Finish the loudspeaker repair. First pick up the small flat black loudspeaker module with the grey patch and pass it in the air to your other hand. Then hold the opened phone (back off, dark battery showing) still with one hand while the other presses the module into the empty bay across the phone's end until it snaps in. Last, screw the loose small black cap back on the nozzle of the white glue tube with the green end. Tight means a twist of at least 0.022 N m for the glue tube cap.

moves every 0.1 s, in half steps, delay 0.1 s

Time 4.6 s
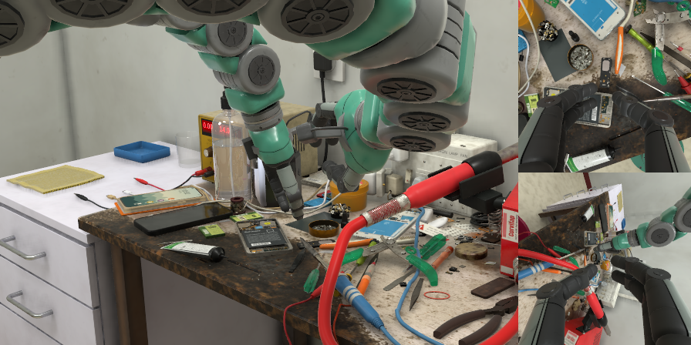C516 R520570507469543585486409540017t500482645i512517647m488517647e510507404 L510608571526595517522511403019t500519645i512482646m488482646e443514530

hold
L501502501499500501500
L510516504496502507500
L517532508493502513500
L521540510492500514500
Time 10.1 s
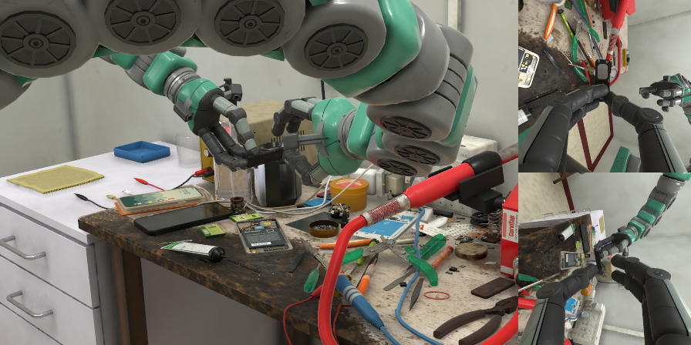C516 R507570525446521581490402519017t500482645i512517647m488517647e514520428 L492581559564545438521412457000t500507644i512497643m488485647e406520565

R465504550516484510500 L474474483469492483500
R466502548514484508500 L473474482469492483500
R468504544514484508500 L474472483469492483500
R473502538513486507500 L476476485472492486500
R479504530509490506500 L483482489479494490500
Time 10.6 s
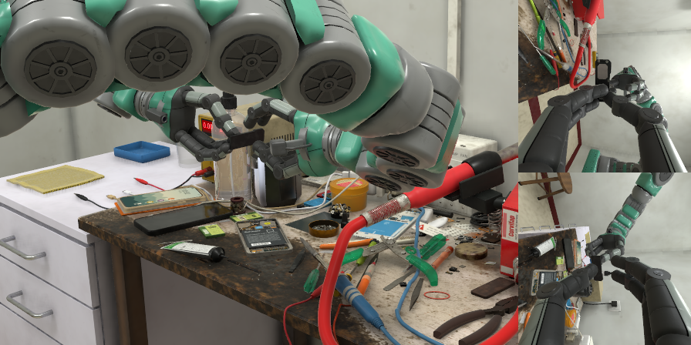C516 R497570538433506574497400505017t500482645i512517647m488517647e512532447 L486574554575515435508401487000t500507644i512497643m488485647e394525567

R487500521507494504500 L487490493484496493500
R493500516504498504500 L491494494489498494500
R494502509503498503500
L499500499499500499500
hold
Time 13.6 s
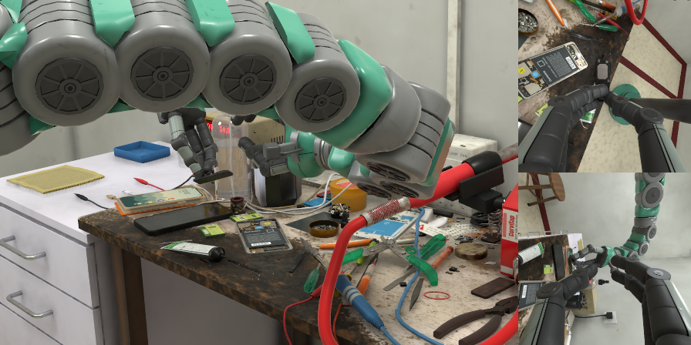C516 R494570542429500570500400500017t500482645i512517647m488517647e511535452 L473595579525582448454462420000t500507644i512497643m488485647e412524572

L506534503528520497500
L507538501530520496500
L506540500531518497500
L507536501531518497500
L507538501530520498500
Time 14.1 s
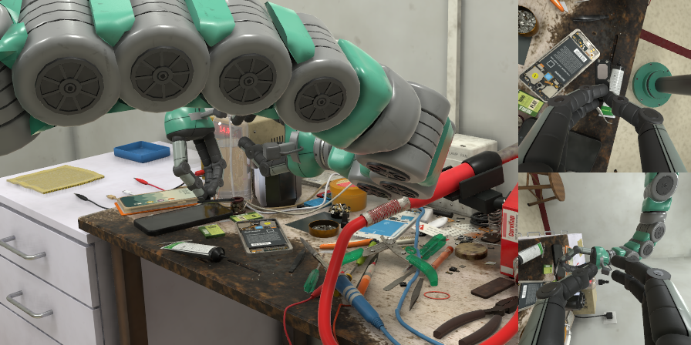C516 R494570542429500570500400500017t500482645i512517647m488517647e511535452 L475605580519593468438486423000t500506644i512497643m488485647e417519562

L508538500530520498500
L506540497528518497500
L504540501525516497500
L503540500518512498500
L501540499513508498500
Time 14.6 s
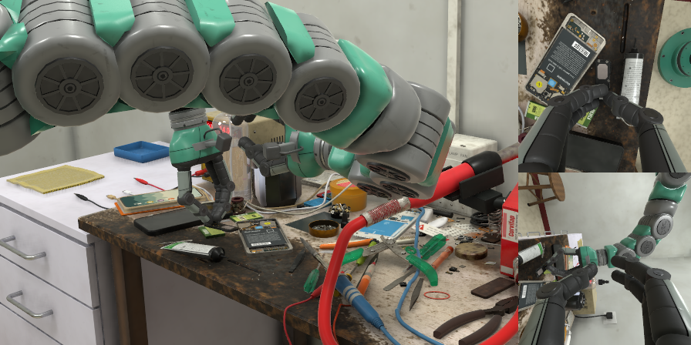C516 R494570542429500570500400500017t500482645i512517647m488517647e511535452 L476617581516598488425505434000t500506644i512497643m488485647e422520552

L500528500507504499500
L500516500
hold
L500502497
hold
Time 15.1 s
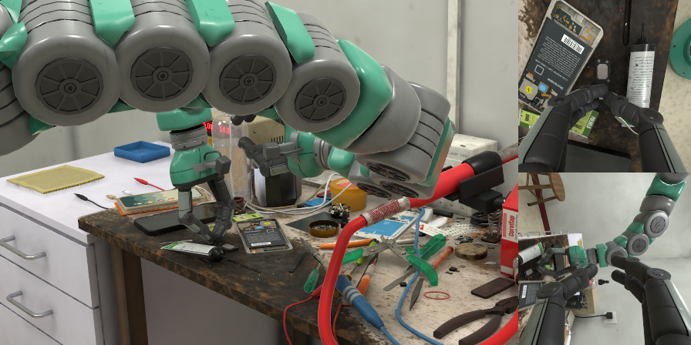C516 R494570542429500570500400500017t500482645i512517647m488517647e511535452 L477622580517598492424508436000t500506644i512497643m488485647e423521550

hold
Li500501500m500511496
Lt500496497i500497501m500508497
Lt500505500i500491503m500502499
Lt500512502i500487503m500497500
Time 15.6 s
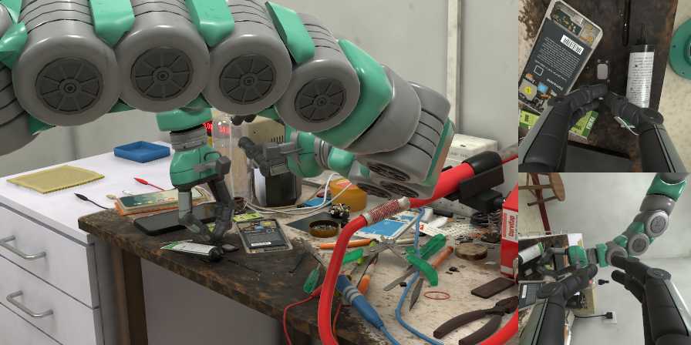C516 R494570542429500570500400500017t500482645i512517647m488517647e511535452 L477622580517598492424508436001t500508644i512493644m488486646e423521550

Lt500513502i500489502
Lt500508501i500493501
hold
hold
L500500500501500501500
L501492499503498506500
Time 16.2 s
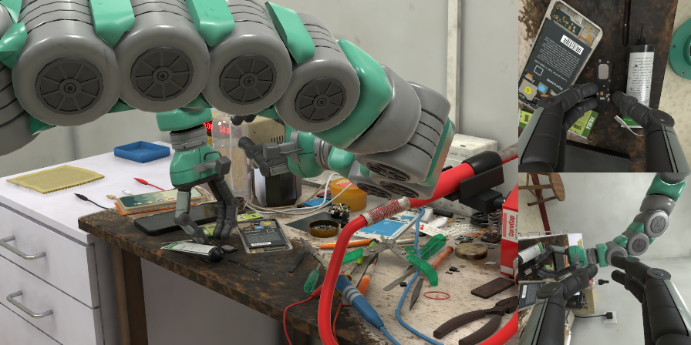C516 R494570542429500570500400500017t500482645i512517647m488517647e511535452 L477622580517598492424508436020t500519645i512482646m488482647e423521550

L504486499507496510500
L508486497511496514500
L513490496510496515500
L511494497509496514500
L507498499507498510500
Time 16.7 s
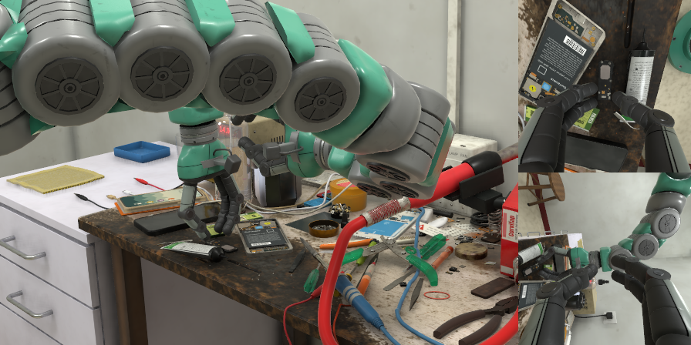C516 R494570542429500571500400500017t500482645i512517647m488517647e511535452 L478619580504600501425504434020t500519645i512482646m488482647e429522546

hold
hold
L501498501500498500500
hold
L500498500
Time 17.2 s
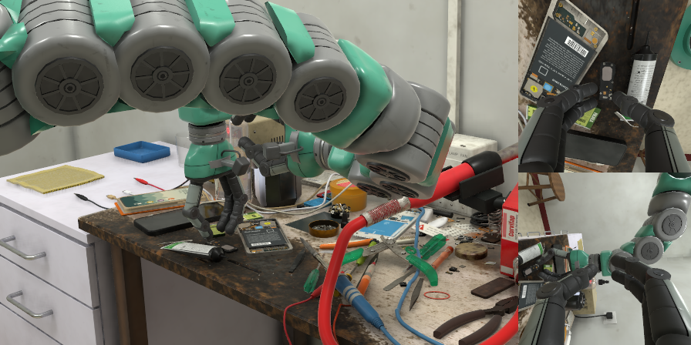C516 R494570542429500570500400500017t500482645i512517647m488517647e511535452 L479619580503600502426503433020t500519645i512482646m488482647e430522545

hold
hold
L499508499499500501500
L497516497497500503500
L499520499497500503500
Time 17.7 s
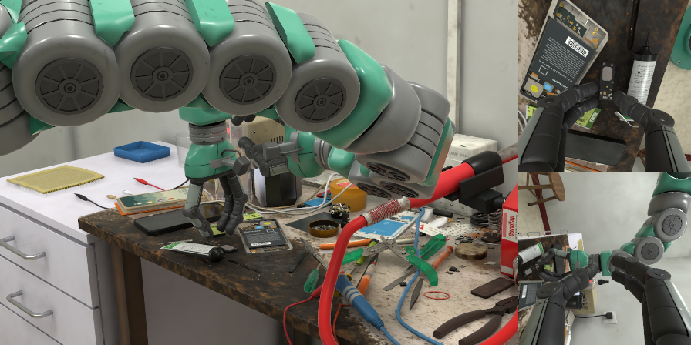C516 R494570542429500571500400500017t500482645i512517647m488517647e511535452 L479620579502600502426502433020t500519645i512482646m488482647e430524546

L500518500497500503500
L500512500
hold
hold
L499502499t500496500i500505500m500505500
hold
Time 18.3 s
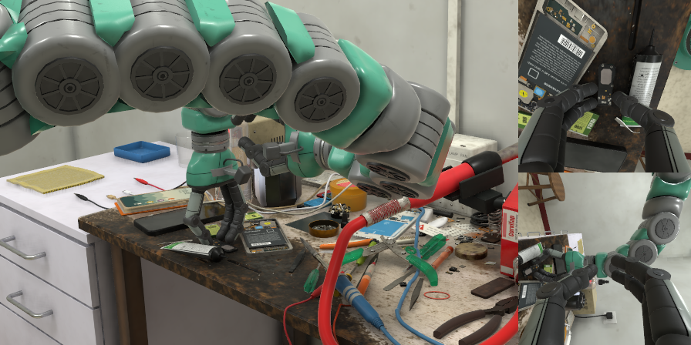C516 R494570542429500570500400500017t500482645i512517647m488517647e511535452 L479623579500600500426500433020t500519645i512482646m488482647e431526547

Lt500496500m500505500
Li500505500m500505500
Lt500499500i500501500m500501500
Lt500495498i500504498m500504498
hold
Lt500494498i500504498m500505498
Li500503499
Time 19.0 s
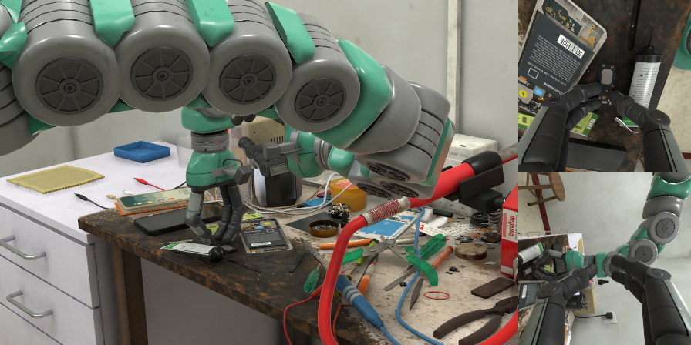C516 R494570542429500570500400500017t500482645i512517647m488517647e511535452 L478623579500600500426500433006t500512644i512489645m488489646e431526547

Lt500496499i500503499m500504499
Lt500495498i500504499
L500496500m500504499
L499486499497498497500t500494498i500505499m500505499
L496472499493492493500t500493497m500505498
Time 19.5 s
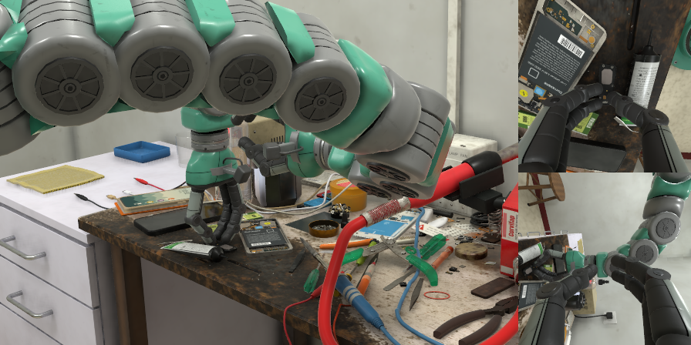C516 R494570542429500570500400500017t500482645i512517647m488517647e511535452 L478621579502600499427500432005t500512644i512490646m488490646e430525547

L496460499487486490500t500492497i500506498m500506498
L494452497479482490500t500491496i500507497m500507497
L491454497473480490500
L490460496472480492500t500490496
L489464494467480493500
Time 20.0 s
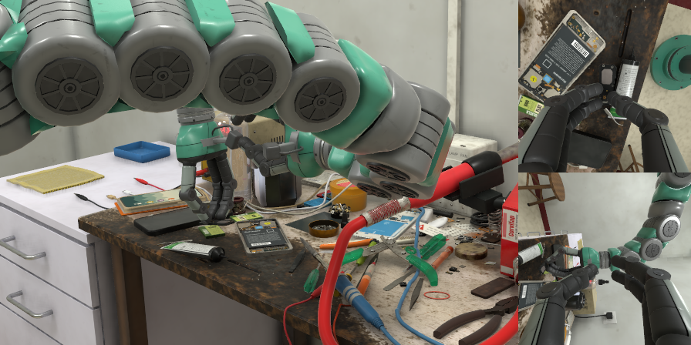C516 R494570542429500570500400500017t500482645i512517647m488517647e511535452 L476610578511598481438492422005t500512644i512490646m488490646e423517554

L489468494467480493500
L487470496467482493500
L487470493469482495500
L489468494467480496500
L489470492466482495500
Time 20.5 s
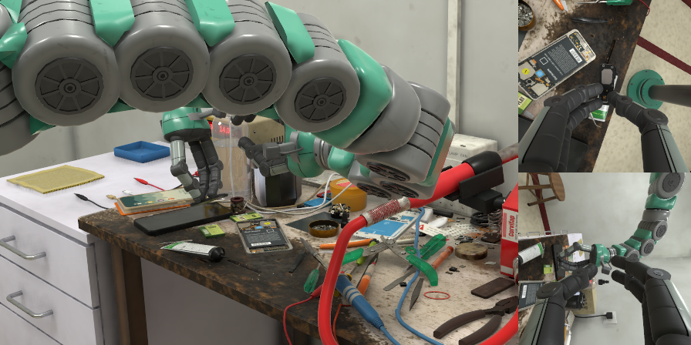C516 R494570542429500571500400500017t500482645i512517647m488517647e511535452 L473601575523587456452471417005t500512645i512490646m488490646e414518565

L489472494467482493500
L491472492467482496500
L496472487466482497500
L500476486467482499500
L503476486467482502500
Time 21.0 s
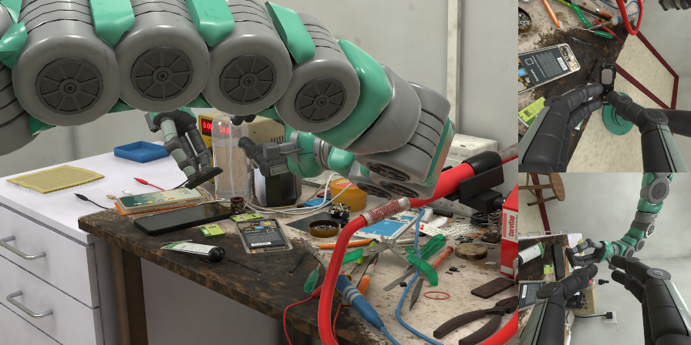C516 R494570542429500571500400500017t500482645i512517647m488517647e511535452 L472592572537568436466446423005t500512645i512490646m488490646e406521573

L506476483467482502500
L510478482466482503500
L511478480466484503500
L513480479468484504500
L513478479468484504500
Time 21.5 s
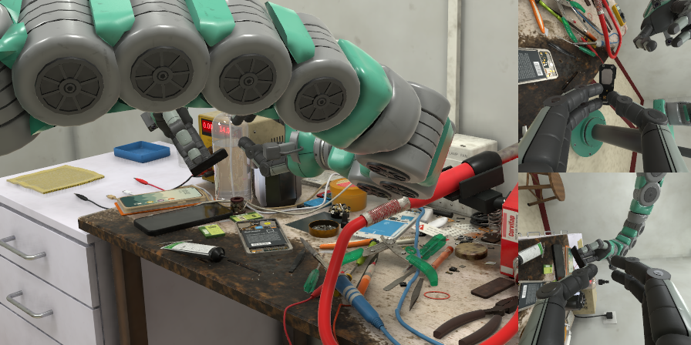C516 R494570542429500570500400500017t500482645i512517647m488517647e511535452 L475586567545549426479425437005t500512645i512490646m488490646e403527577

L513478479466484503500
L513480482466484503500
L514480480468484504500
L513480479468482504500
L513478479468482504500
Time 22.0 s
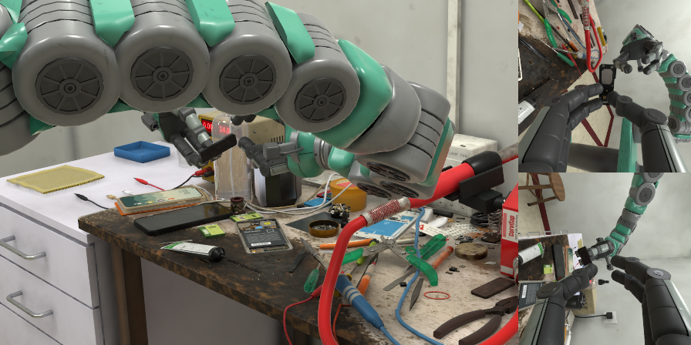C516 R494570542429500570500400500017t500482645i512517647m488517647e511535452 L479579560558525422491407464005t500512645i512490646m488490646e401530576

L513478479468484504500
L511480477468484504500
L510480479468484504500
L511482477470486504500
L510486484477488503500
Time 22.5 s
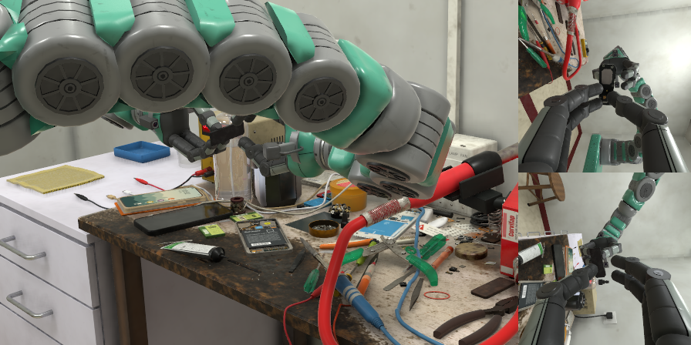C516 R494570542429500570500400500017t500482645i512517647m488517647e511535452 L482574555567507426498401490005t500512645i512490646m488490646e398530574

L506490491484492502500
L503492494490496501500
L503494494493498501500
L501496496
L501498499499498499500
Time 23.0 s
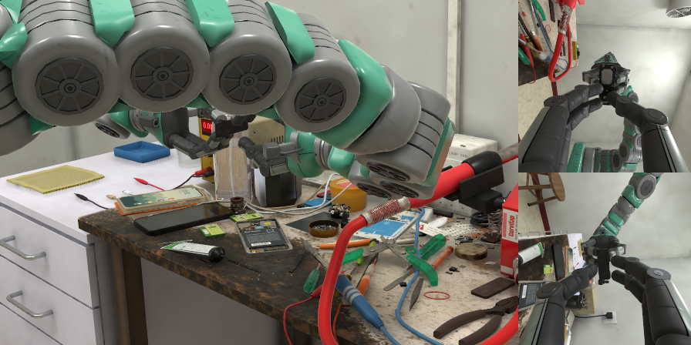C516 R494570542429500570500400500017t500482645i512517647m488517647e511535452 L483572553571501429500400499005t500512645i512490646m488490646e397530572

hold
L500502500500500500500
hold
hold
R490500510
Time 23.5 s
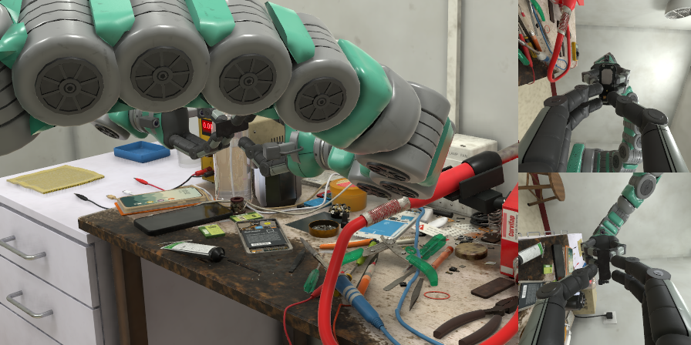C516 R494570542429500571500400500017t500482645i512517647m488517647e511535452 L484572553571500430499400499005t500512645i512490646m488490646e397531572

R483502520500498500500
R483502520
R489500514
R489498511
R490500510
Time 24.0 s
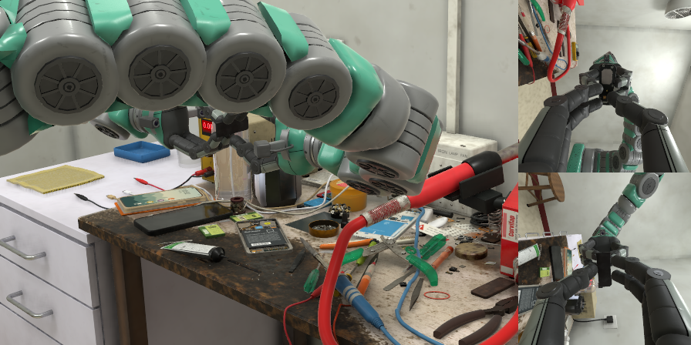C516 R490571546428500570500400500017t500482645i512517647m488517647e509535456 L484572553571500430499400499005t500512645i512490646m488490646e397531572

hold
hold
R500500500t500503500i500497500m500497500
Rt500505500i500495500m500495500
Rt500505500i500495500m500495500
Rt500505500i500495500m500495500
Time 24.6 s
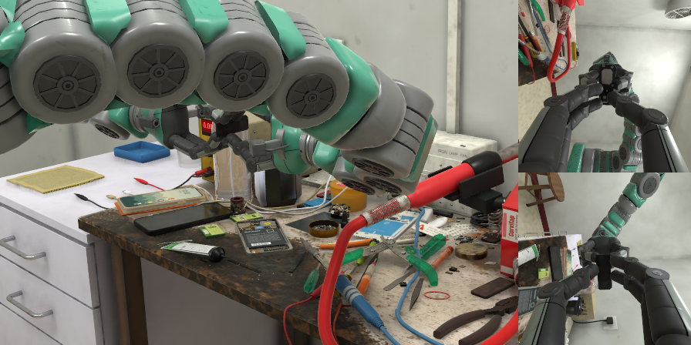C516 R490571547428500570500400500009t500486645i512513647m488513647e508535456 L484572553571500430499400499005t500512645i512490646m488490646e397531572

Rt500505500i500495500m500495500
Rt500505500i500495500m500495500
Rt500503500i500499500m500500499
Rt500503498i500497498m500496498
Rt500506496i500494497m500494497
Rt500509496i500492497m500492497
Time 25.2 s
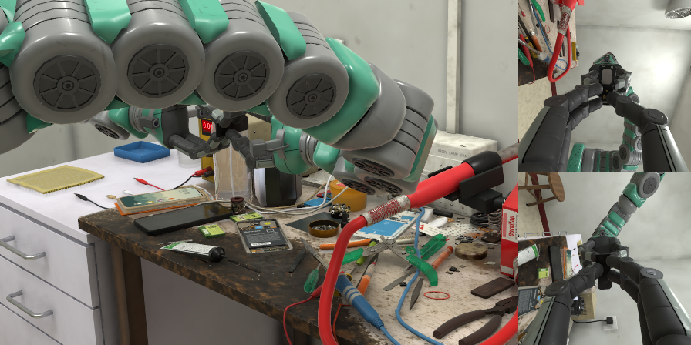C516 R490571547428500570500400500004t500489646i512510647m488511647e508535456 L484572553571500430499400499005t500512645i512489646m488490646e397531572

Rt500509496m500492497
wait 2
Lt500492496i500507497m500506497
Lt500498499i500501499m500501499
Lt500504500i500496500m500496500
Lt500507501i500494501m500494501
Lt500508502i500494501m500494501
hold
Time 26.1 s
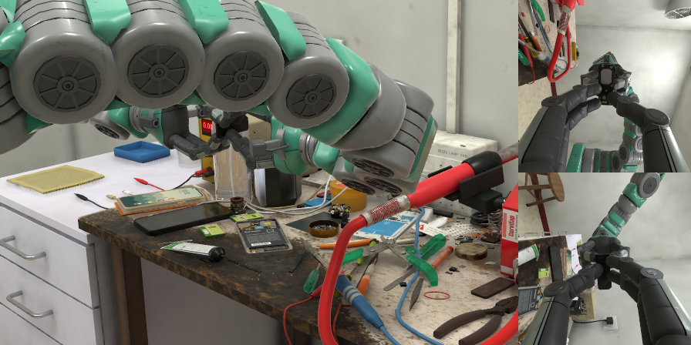C516 R490571547428500570500400500004t500489646i512510647m488511647e508535456 L484572553571500430499400499013t500516645i512485646m488486646e397531572

L492500509t500502500
L475500526
L469504537507502501500t500494500i500505500m500505500
L479510541517504503500t500495500
R501502501497500500500 L493516538527506504500t500495500i500505500m500505500
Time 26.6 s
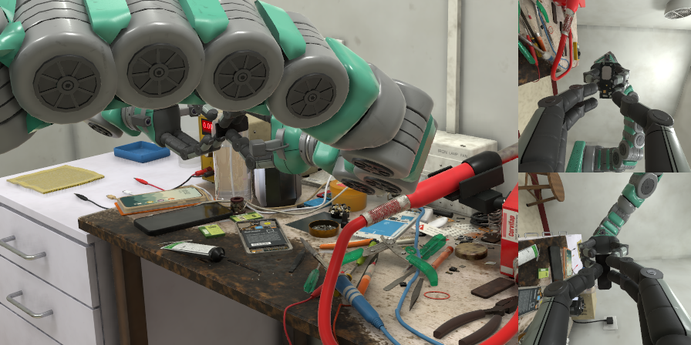C516 R490571547428500570500400500004t500489646i512510647m488511647e508535456 L479572559570503429500400495014t500516646i512485647m488485647e393531576

R500506503494502497500 L504520532533508507500t500498499i500502499m500502499
R501510507489504494500 L510520530535508507500t500494498i500505498m500505498
R503514508482506490500 L510522530534508505500t500498499i500502499m500502499
R503518511476508487500 L510522530535508507500t500495498i500504499m500504499
R506522514470510485500 L510524527535506507500t500492497i500506498m500506498
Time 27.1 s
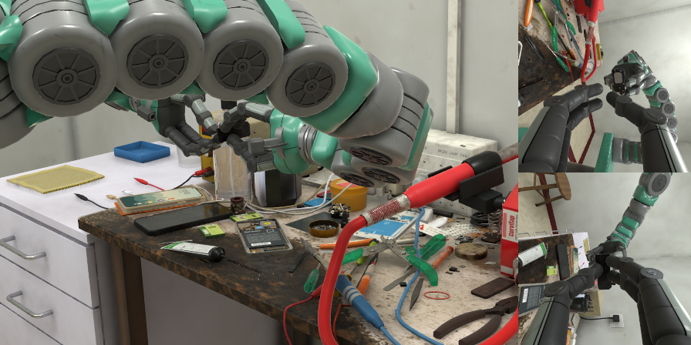C516 R490575549432514572494401514004t500489646i512510647m488511647e508529456 L480579568563532429504408462002t500510644i512491645m488491645e399528577

R503522514469512483500 L510522527534506505500t500492497i500507498m500507498
R503524514469512483500 L509522525534508505500t500505503i500497502m500496502
R503524517469510483500 L509522525535508507500
R506522517470512482500 L511520525537508505500i500495502
R504522516470512482500 L510522527537508505500
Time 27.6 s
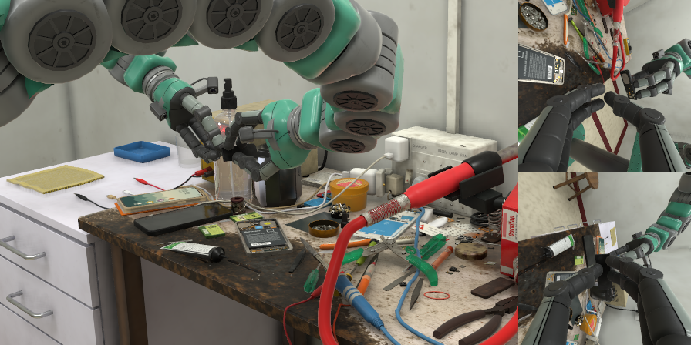C516 R491582554444545570482411542004t500489646i512510647m488511647e503516460 L483586576555558439505426433004t500511645i512490646m488490647e405523575

R504522516469512483500 L510524527535508507500t500501500
R502524516469510483500 L509522525535506507500
R504526516469512483500 L510520527535506507500
R502526516469512483500 L510520527537508505500
R503526517469510483500 L510524524537510505500
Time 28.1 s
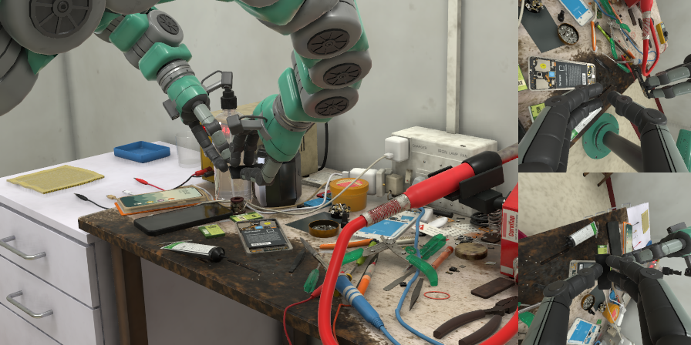C516 R493588557458569559476429566004t500489646i512510647m488511647e493506471 L485592584548576456503449414006t500512645i512489647m488489647e411519570

R504526518470510485500 L510524527535508507500
R504524518470512485500 L510524527535506507500
R502524518469512483500 L510522524537508505500
R502526518469510483500 L510522524537508505500
R504526518472510483500 L509524525535506507500
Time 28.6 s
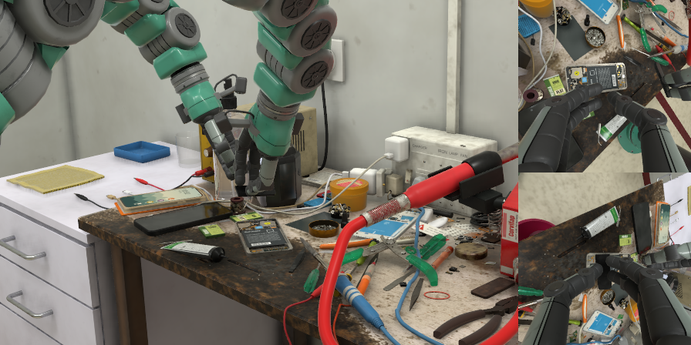C516 R494596562475589539474455585004t500489646i512510647m488511647e483507487 L487599591540590481497480402006t500512645i512489647m488489647e417516562

R502528518470510485500 L510528524535508507500
R503528520470510485500 L516536521535508504500
R503536520472510483500 L520550514530506504500
R504548518473510485500 L518556507524504504500
R504554518476510487500 L517550506520504503500
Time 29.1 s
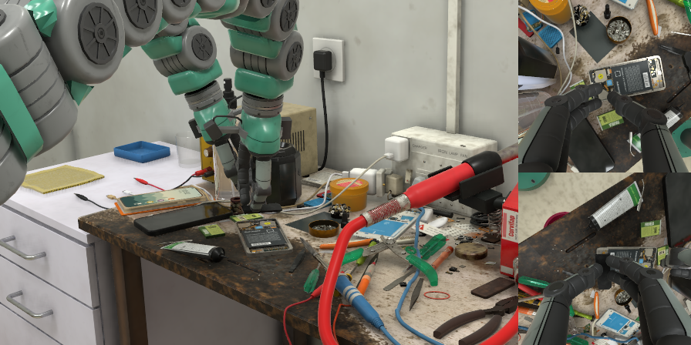C516 R495605566492599514478484596004t500489646i512510647m488511647e477522502 L491609597535594506491510401006t500512645i512489647m488489647e425519554

R506550517482508490500 L513532501513502501500
R504544516486504492500e483584543
R503532511491502494500
R501514504496502496500 L500498500500500500500
L500500500
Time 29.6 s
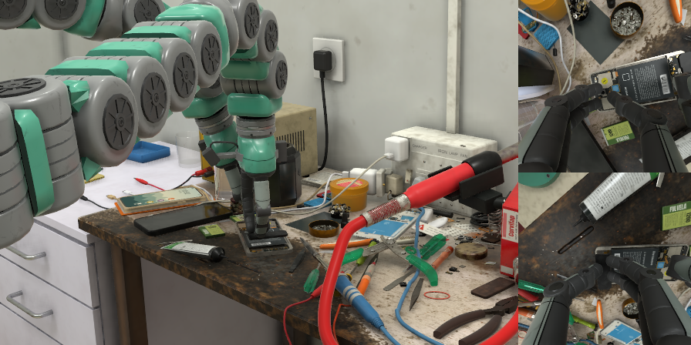C516 R497616570499600500483500598004t500489646i512510647m488511647e474541511 L493615598534593512489517402006t500512645i512489647m488489647e427522552

hold
R501498499 L500500500
R501502499 L503506503
R500510500 L510518507500502500500e500528511
R500514503 L511524508
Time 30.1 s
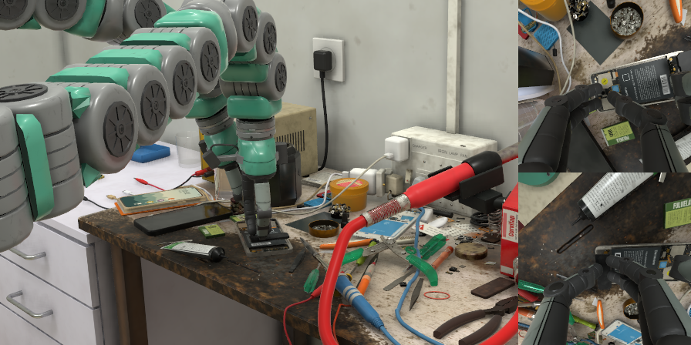C516 R497616570500600500483500599004t500489646i512510647m488511647e474541511 L494616598533593512489517402006t500512645i512489647m488489647e427524553

R500512503500502500500 L509524506500502500500
R499508501 L504520504
R499506501 L503514503
R500504500 L503508500
hold
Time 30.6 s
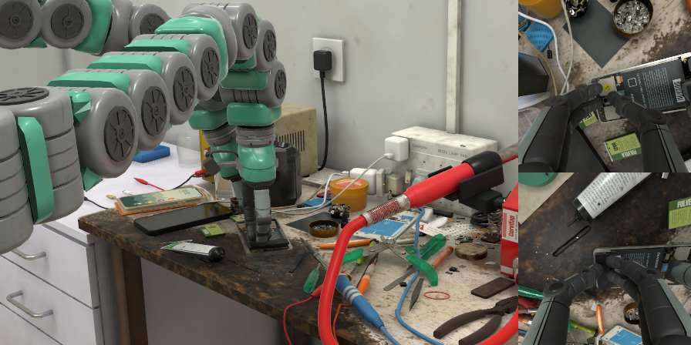C516 R497619570500600500484500599004t500489646i512510647m488511647e474543512 L496621600534593512488517402005t500512645i512489647m488489647e428529555

L500504500
hold
hold
R500502500 Lt500501501
R500504500
R500506500
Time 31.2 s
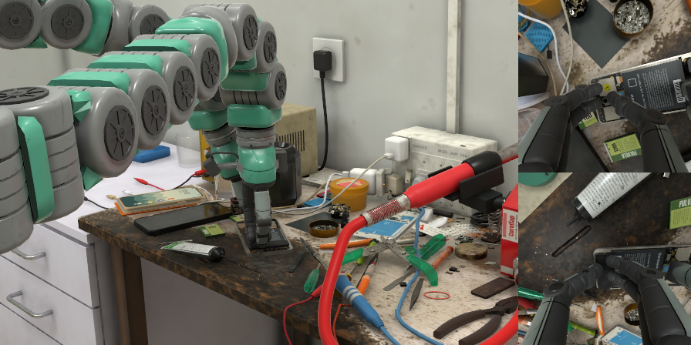C516 R497619570500600500484500599004t500489646i512510647m488511647e474543512 L496621600534593512488517402005t500511645i512489647m488489647e428529555

R500508500 Lt500502501
R500508500
R501506501
hold
R500504500
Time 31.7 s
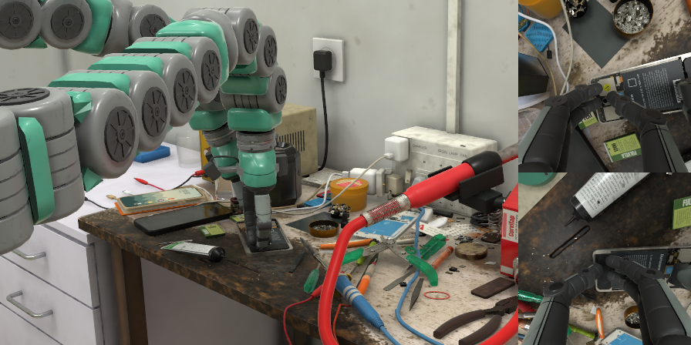C516 R497621570500600500484500599004t500489646i512510647m488510647e474543512 L496621600534593512488517402005t500511645i512489647m488489647e428529555

hold
Lt500503502
Ri500493497
Rt500506497i500496498m500495498
Rt500499499i500502499m500501499 Lt500503501
Rt500495500i500506500m500505500
Rt500494500i500506500m500506500
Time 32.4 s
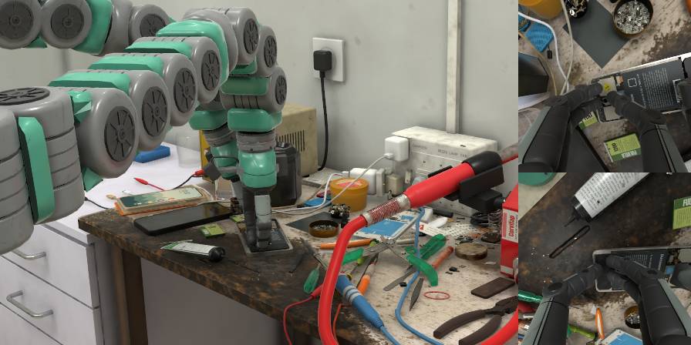C516 R497621570500600500484500599009t500487645i512513647m488513646e474543512 L496621600534593512488517402005t500511645i512489647m488489647e428529555

Rt500494500i500506500 Lt500504501
Rt500495501
Rt500498500
R500500500t500500501
R500496500t500501500i500500501
R500492500i500499500
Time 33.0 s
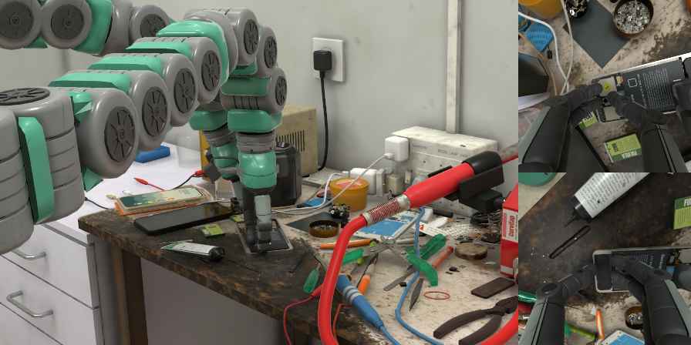C516 R497621570500600500484500599017t500482646i512517646m488516646e474543512 L496621600534593512488517402006t500512645i512489647m488489647e428529555

R500490500i500499500 Lt500504502
R500490500
hold
R500498500
hold
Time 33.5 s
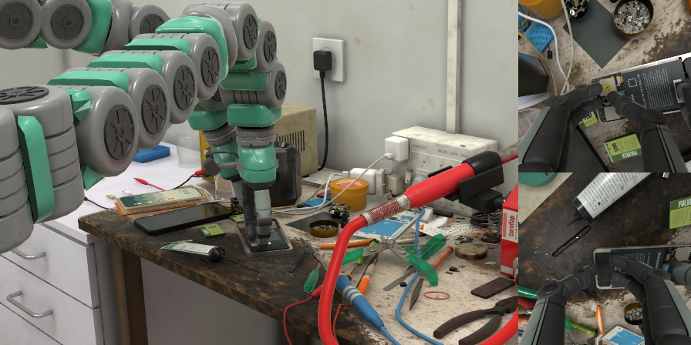C516 R497619570500600500484500599016t500482645i512516647m488516646e474542512 L496621600534593512488517402006t500512645i512489647m488489647e428529555

hold
R504500501t500505500i500495500m500495500
R508500500
R508502500t500505500i500495500m500495500
R508502500t500505500i500495500m500495500e500510503
R508502500t500505500i500495500m500495500e497508506
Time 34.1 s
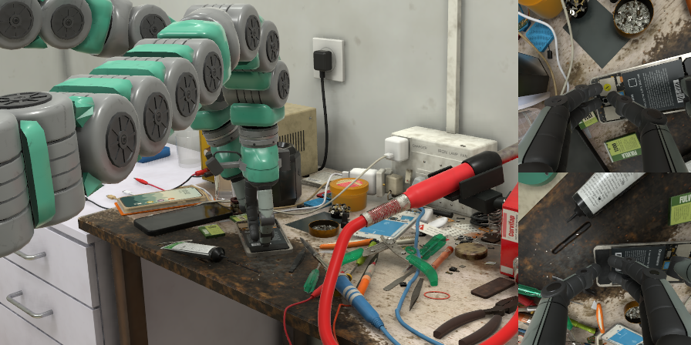C516 R499619570500600500484500599005t500489646i512511647m488511647e474545512 L496621600534593512488517402006t500512645i512489647m488489647e428529555

R506502500t500505500i500495500m500495500e494510506
R504506501t500503500i500497500m500497500e499510504
R501510501t500504499i500497499m500497499e499508501
R500510500t500507497i500494498m500495498
R499510501t500508496i500493497m500493497
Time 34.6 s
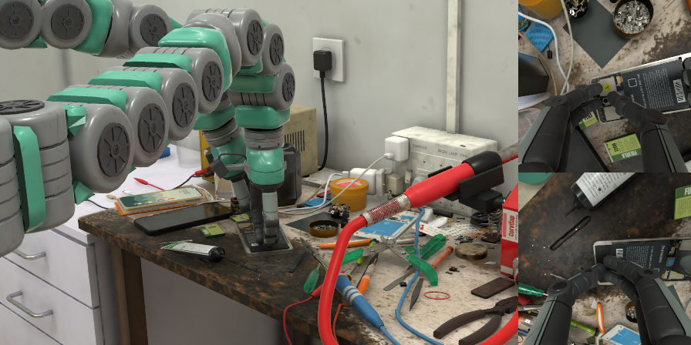C516 R500620570500600500484500599000t500494645i512506646m488506646e474546513 L496621600534593512488517402006t500512645i512489647m488489647e428529555

R500508500 Lt500505502
R500510500
R500512500
R499514499
hold
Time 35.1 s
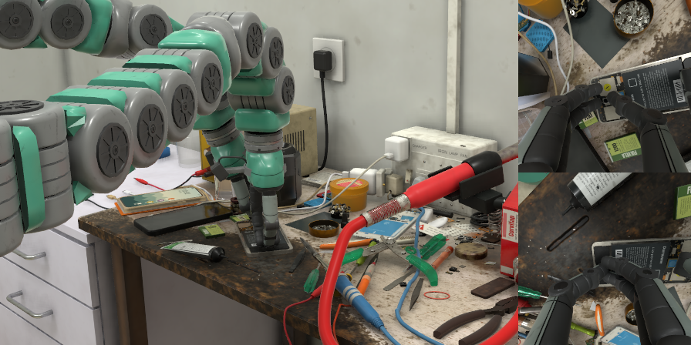C516 R500621570500600500484500599000t500496644i512503645m488504645e474547513 L496621600534593512488517402006t500512645i512489647m488489647e428529555

hold
hold
hold
R500492497
R501472499 L499500499
R506456500501498499500t500501499i500500499m500500499 L490484496
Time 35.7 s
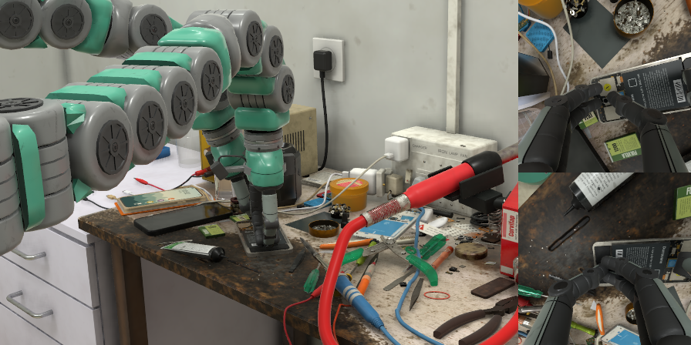C516 R500618570500600500484500599000t500496644i512504645m488504645e474547513 L496620600534593512488517402006t500513646i512489647m488489647e428529555

R510452501506498494500t500492501i500508501m500508501 L480464494501504501500t500507502i500497500m500498500
R520458503510496490500t500486501i500513501m500513501 L465454493504510501500t500507500i500492500m500492500
R528476503511494486500t500487501i500512501m500512501 L452458492506516503500t500510499i500487500m500487500
R534482503514494483500t500492501 L448458488509522506500t500512498i500483500m500483500
R538480504518492479500 L443466475509528508500
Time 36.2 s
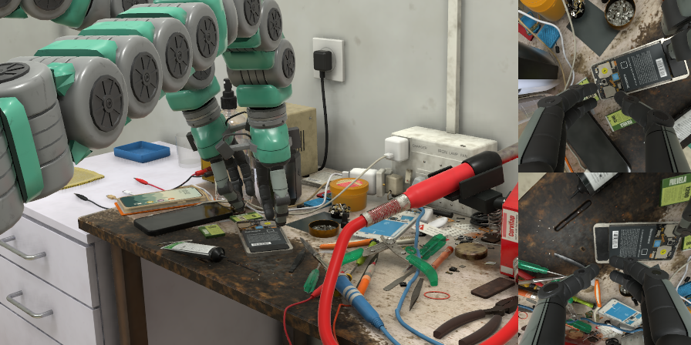C516 R506609571510599509479493598017t500482645i512516646m488516646e473529508 L485610597533594512476521405032t500526646i512477647m488477647e422515550

R544480507520492477500i500502500 L447468457511532508500t500506499
R545480511520492477500m500501500 L459490434511532508500
R545488522520492477500 L470502417511532508500t500501500
R548498539520492477500 L477508407511534508500
R547510552518492479500 L481510405510532510500
